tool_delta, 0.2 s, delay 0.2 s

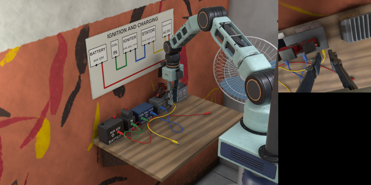R 126 924 1698, 0 100 0, 69 0 72, 26. Base. Camera 986, -2 46 89, 100 5 0

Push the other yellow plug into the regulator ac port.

R473486471500500525500 B500500500
